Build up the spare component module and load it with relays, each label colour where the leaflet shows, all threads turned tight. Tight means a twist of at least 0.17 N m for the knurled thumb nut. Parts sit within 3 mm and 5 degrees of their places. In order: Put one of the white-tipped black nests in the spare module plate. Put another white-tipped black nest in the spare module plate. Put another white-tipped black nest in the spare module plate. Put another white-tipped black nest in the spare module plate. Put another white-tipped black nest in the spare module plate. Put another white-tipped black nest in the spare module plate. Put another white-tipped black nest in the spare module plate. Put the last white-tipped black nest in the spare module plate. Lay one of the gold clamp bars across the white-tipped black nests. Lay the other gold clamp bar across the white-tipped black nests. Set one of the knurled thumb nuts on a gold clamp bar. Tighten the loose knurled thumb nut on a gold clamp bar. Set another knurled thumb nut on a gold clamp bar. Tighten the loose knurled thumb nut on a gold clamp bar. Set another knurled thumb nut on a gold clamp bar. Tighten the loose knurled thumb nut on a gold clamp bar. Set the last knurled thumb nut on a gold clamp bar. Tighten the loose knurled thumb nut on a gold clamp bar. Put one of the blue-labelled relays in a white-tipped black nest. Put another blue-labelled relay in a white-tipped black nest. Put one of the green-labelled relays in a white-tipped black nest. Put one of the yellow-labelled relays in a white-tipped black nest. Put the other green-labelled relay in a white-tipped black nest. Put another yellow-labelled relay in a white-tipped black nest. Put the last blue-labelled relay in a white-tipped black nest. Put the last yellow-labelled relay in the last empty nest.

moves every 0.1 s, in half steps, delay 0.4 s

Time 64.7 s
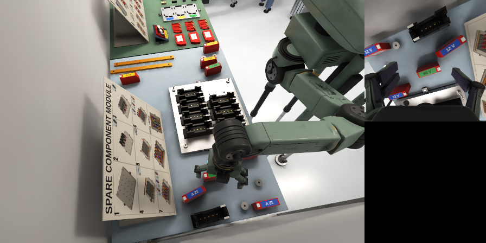C561 R523655279503599490401505513115e606614307

R494530486496494501500
R499510496
hold
hold
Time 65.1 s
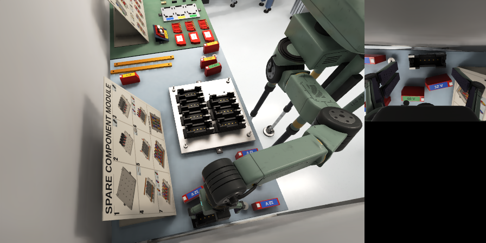C561 R518659259504599487402501478115e595617306

hold
R500526500499500502500
R500550500
R501556498
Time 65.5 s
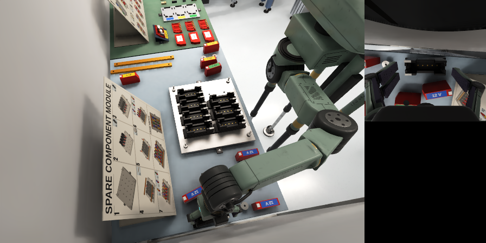C561 R517663257504599485403501475115e595619305

R498546499
R499528502
hold
hold
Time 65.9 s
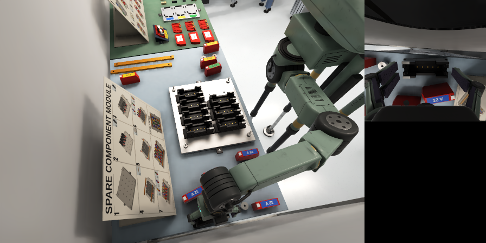C561 R518669257504599485403500475115e596621304

R500498500500500500481
hold
hold
hold
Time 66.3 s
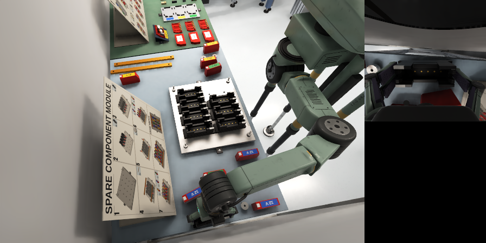C561 R517675257504599485403500475115e597624303

hold
hold
hold
hold
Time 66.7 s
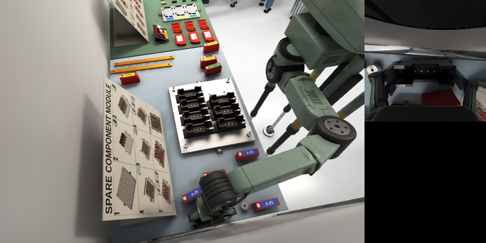C561 R517675257504599485403500475105e597624303

hold
hold
R501468498
R500434500
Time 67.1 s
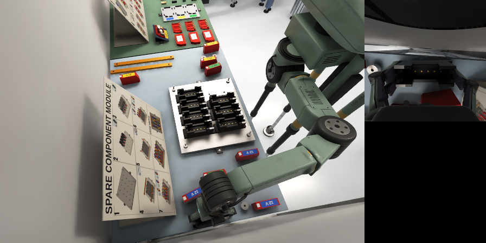C561 R517675257504599485403500475105e597624303

R501412511
R503414524
R507438561
R513466596500502500500
R518486616e552486507
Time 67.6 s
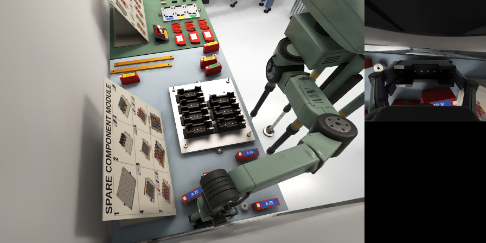C561 R517668257503599485403500475105e596621304

R519492620502502499500e543500502
R517496620e532510499
R519496620502502499500
R517496620
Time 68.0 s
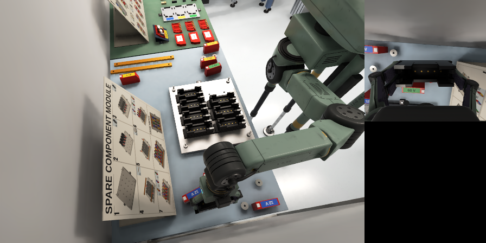C561 R519655269503599484403499476105e601613307

R518494622e510496503
R518496622502502499500e504500499
R516496622e494496500
R517496620502502499500e484496499
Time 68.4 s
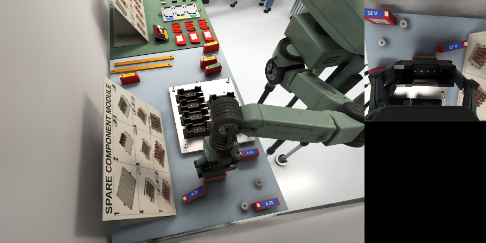C561 R523653295503599483403499477105e609613308

R517496620e470500495
R517496620502502501500e457502496
R517494620e452492500
R517494620502502499500e440486505
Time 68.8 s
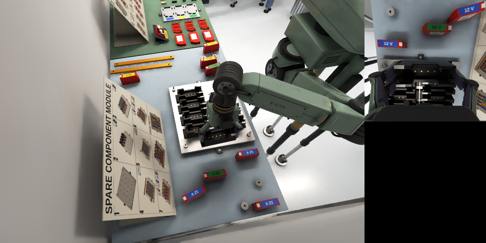C561 R526652322503599483402499479105e610611309

R516496622e424486509
R516498622502502499500e426476518
R516500615e422476523
R513516591504502501500e424496517
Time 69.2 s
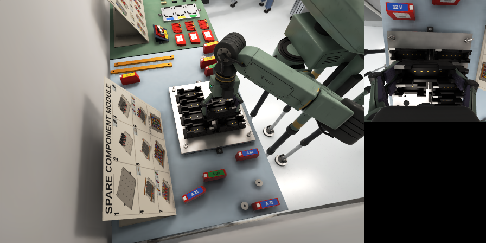C561 R530651348502599483402499480105e602610309

R507536562e443506508
R504546535
R502544513
R499542502
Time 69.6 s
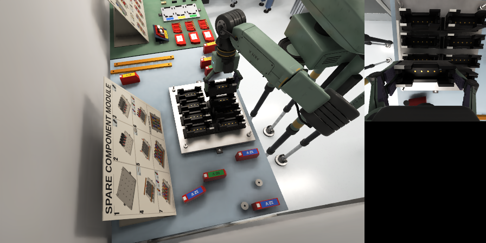C561 R534651374502599483402499481105e585604313

R499538502
R499520502
R500506500
hold
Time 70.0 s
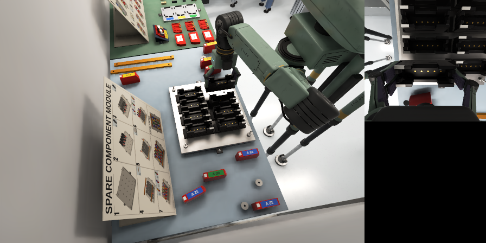C561 R535660383502599484402499482105e577606313

hold
hold
R500504500499500498500
R500510500
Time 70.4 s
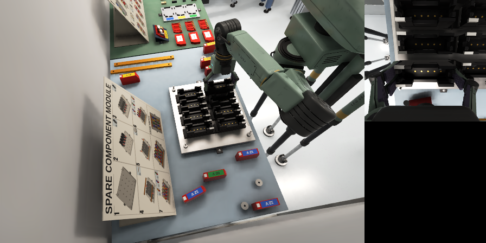C561 R535665383502599485402499482105e576608313

R500514500
R500516500
R500516500
R500514500
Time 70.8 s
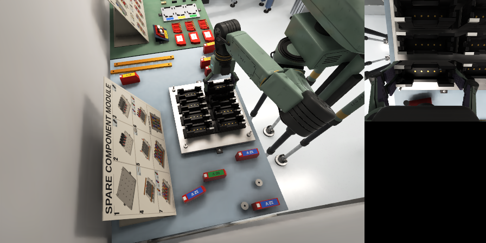C561 R535666383503599484402500482105e576608313

R500508500
hold
hold
R500500500501502498510
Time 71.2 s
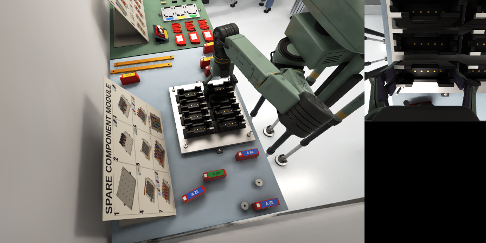C561 R535670383503599484402500482105e575609313

R500500500501502498507
hold
hold
hold
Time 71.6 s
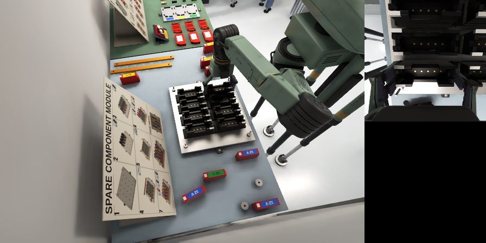C561 R535670383503599484402500482106e575609312

hold
R500464500
R498430501500500500460
R482418511501510498460
R460430524501524496460
R427458543504542495460
